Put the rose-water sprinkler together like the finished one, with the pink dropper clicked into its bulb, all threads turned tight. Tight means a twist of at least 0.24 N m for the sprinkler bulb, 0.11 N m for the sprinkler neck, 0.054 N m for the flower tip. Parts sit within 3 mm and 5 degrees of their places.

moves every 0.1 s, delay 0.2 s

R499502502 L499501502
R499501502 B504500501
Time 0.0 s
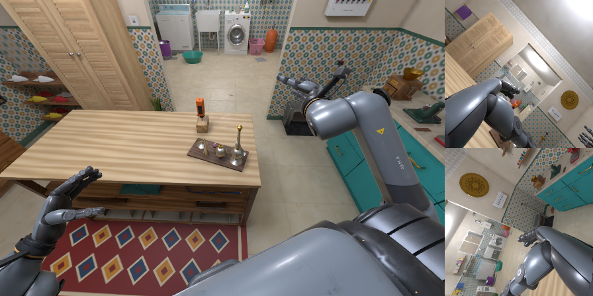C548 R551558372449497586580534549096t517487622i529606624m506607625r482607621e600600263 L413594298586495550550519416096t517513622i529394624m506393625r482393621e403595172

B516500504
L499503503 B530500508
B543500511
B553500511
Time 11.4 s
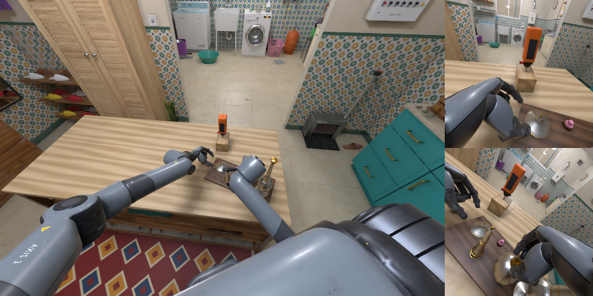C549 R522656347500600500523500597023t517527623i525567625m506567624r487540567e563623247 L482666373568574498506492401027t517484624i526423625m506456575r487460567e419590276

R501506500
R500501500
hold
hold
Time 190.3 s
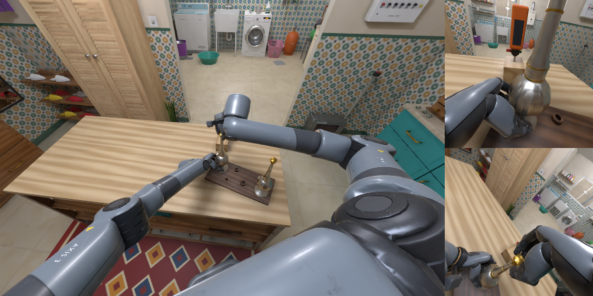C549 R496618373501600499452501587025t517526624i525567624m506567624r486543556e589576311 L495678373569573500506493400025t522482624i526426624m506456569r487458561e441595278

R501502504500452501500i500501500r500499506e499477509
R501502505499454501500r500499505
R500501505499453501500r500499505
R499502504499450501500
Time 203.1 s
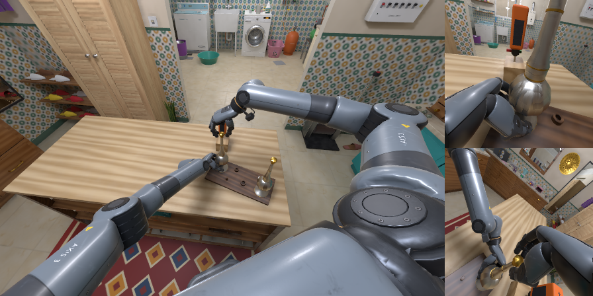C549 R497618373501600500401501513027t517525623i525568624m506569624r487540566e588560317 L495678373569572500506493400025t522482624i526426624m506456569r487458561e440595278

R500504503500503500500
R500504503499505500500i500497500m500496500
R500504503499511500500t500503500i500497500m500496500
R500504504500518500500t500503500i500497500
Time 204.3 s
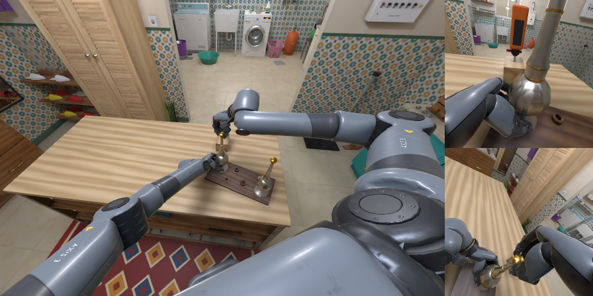C549 R497618373500600499450501586015t515532623i525563624m506563624r487541563e590565314 L495678373569573499506493400025t522482624i526426625m506456569r487458561e440595278

R500504505499522499500t507518495i499493498m500489496
R501503504500494500500t508517495m500490496r500501497
hold
Rm500493497r500501498
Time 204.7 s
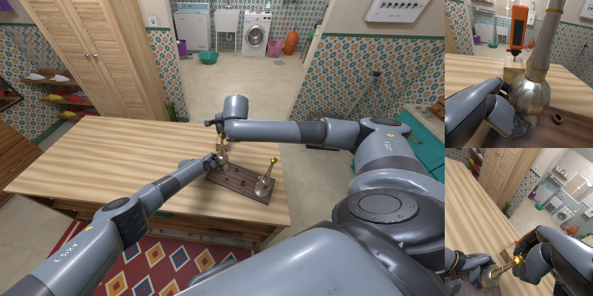C549 R497618373500600500473500596015t515531623i525563624m506561624r487541559e588568315 L496678373569572499506493400025t521482624i526426625m506456569r487458561e440595278

R499504503i499490497r500501498
R498504503499500500500
Rt503510497i499494498m500496498
Rt501502500i500499500m500499500r500500501
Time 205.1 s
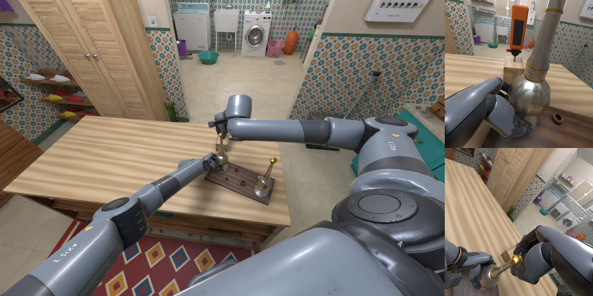C549 R497618373500600500467500595015t516531623i525564624m506560624r487542557e589567314 L495678373569573499506493400025t521482624i526426625m506456569r487458561e440595278

R499503503t500499500i500501500m500501500r500499501
Rt500499500i500502500m500502500
Rt500498500i500502500m500502500
Rt500498500i500502500m500502500
Rt501493500i501507500m500509500r500500503
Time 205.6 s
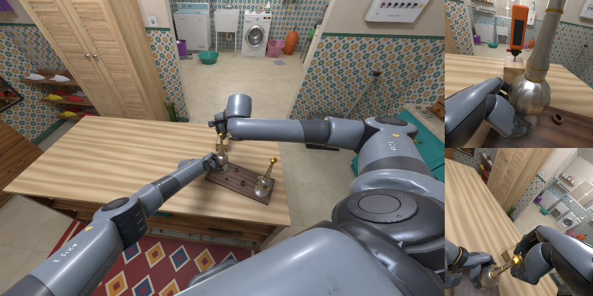C549 R496618373499600500467500595020t516528623i525567625m506563624r487541557e589567315 L495678373569573499506493400025t521482624i526426625m506456569r487458561e440595278

Rt501488500i501512500m500517499r500499505
Ri501509500r500499506
Rm500507500r500499506
Rm500500501
Rr500500503
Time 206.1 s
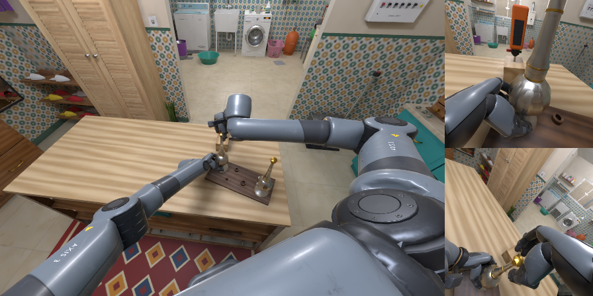C549 R496618373499600500467500595044t517518623i526577625m506579624r487540563e589568315 L495678373569573499506493400025t521482624i526426625m506456569r487458561e440595278

hold
R501502504
R501499504
R500495503
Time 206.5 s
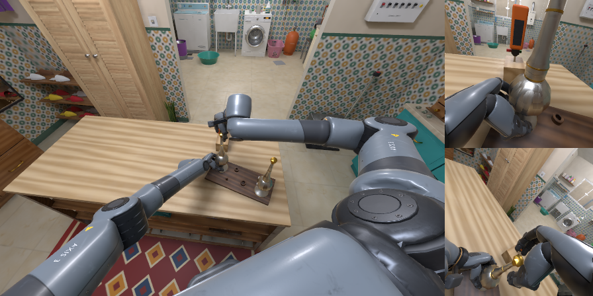C549 R497617373499600500467500595045t517516623i526577625m506578625r487540567e589567315 L495678373569573499506493400025t521482624i526426625m506456569r487458561e440595278

R500490503
R500484504
R500485504
R500493504
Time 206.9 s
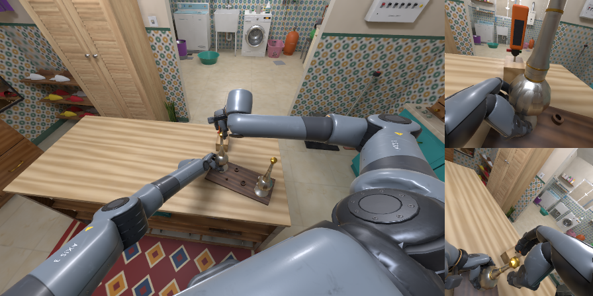C549 R497612373499600500467500595045t517516623i526577625m506578625r487540567e589565315 L495678373569573499506493400025t521482624i526426625m506456569r487458561e440595278

hold
hold
R504497506503505503500 L499508500
R509492509507510506500 L499503499t496494499i500505500m500500501r500501501
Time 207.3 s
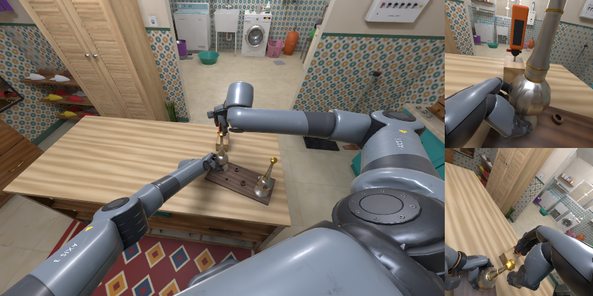C549 R497609373499600500467500595045t517516623i526577625m506578625r487540567e589564315 L495678373569573499506493400025t521482624i526426625m506456569r487458561e440595278

R518495514510513509500e516494487 L499500499t496501499i500499500m500501503r500501504
R524499517512516510500 L498497499t497508500i501492501m500500505r500501505
R527502519512517510500 L491494500t498510500i501490500m500500505
R528504520512517511500 L484492500i501493500r500500502
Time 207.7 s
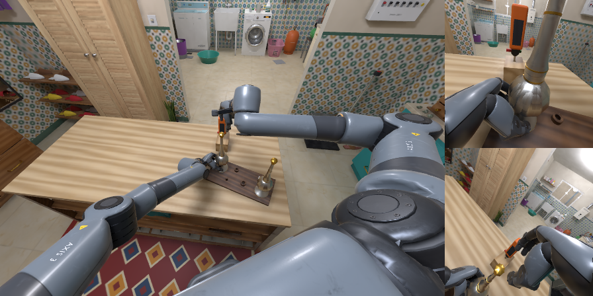C549 R503606377489598515487484598045t517516623i526577625m506578625r487540567e595563308 L495676371568574498506492401025t518482623i526425625m506456572r487460564e434594277

R528505521512517511500 L474489501m500500501
R527505520512516510500 L467486501
R524505518511514509500e506506491 L465484501
R520505516510513508500 L465484501
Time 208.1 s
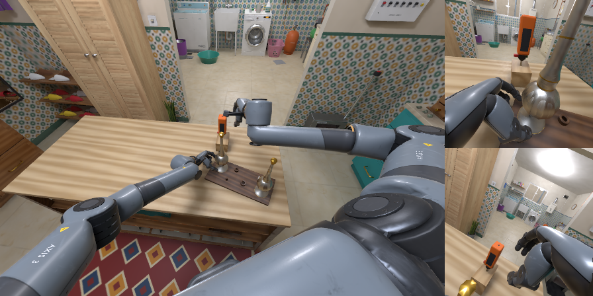C549 R516607388479590539518465592045t517516623i526577625m506578625r487540567e600566302 L482670372567574498507492401036t517489623i527418625m506456575r487460566e422592275

R516504513508511506500 L466483501
R513503509506508505500 L468484500
R507503505 L480491500
hold
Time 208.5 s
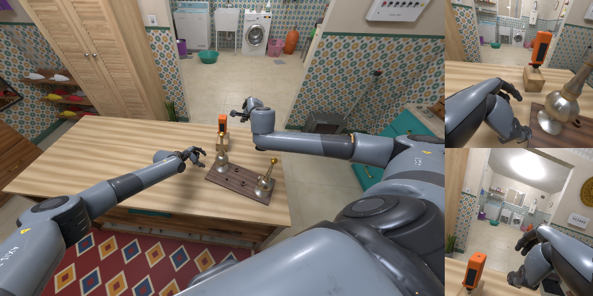C549 R522607393477583551534458584045t517516623i526577625m506578625r487540567e601570300 L469663372568574498507492401036t517490623i527418625m506456575r487460566e409586274

R501501500500501500500
hold
R500502500
hold
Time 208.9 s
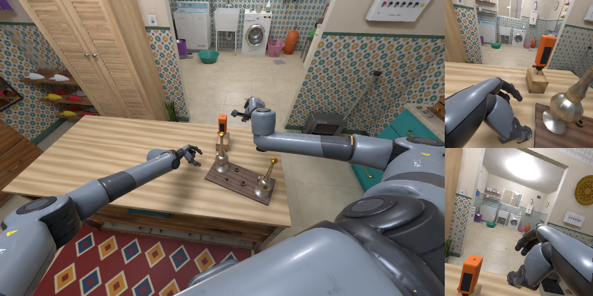C549 R523607394478583552535457583045t517516623i526577625m506578625r487540567e601570300 L468662372568574498506492401036t517490623i527418625m506456575r487460566e408586273

hold
hold
hold
hold
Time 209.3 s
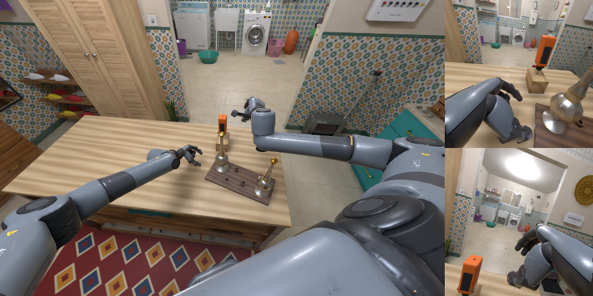C549 R523607394478583552535457583045t517516623i526577625m506578625r487540567e601570300 L468662372568574498506492401036t517490623i527418625m506456575r487460566e408586273

hold
hold
hold
hold
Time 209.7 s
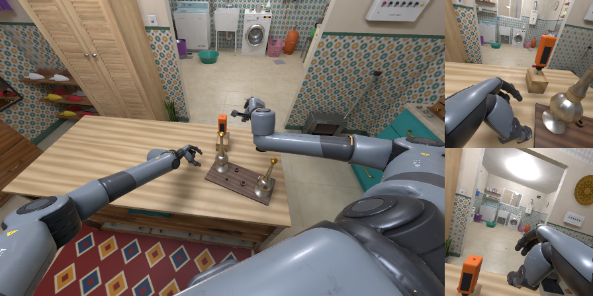C549 R523607394478583551535457583045t517516623i526577625m506578625r487540567e601570300 L468662372568574498506492401036t517490623i527418625m506456575r487460566e408586273

done
